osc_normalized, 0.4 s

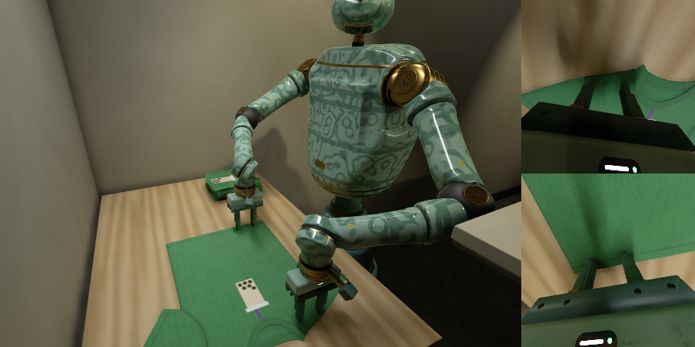R 426 -7 15, 1 0 -100, 100 3 1, 44. L 411 377 14, 1 0 -100, 100 3 1, 44. Base. Camera 694 754 560, -36 -84 -40, -92 39 0

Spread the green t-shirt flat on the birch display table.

[0.009, -0.006, 0.000, 0.000, 0.000, 0.000, 0.29, 0.012, -0.002, 0.001, 0.000, 0.000, 0.000, 0.29, 0.000, 0.000, 0.000]
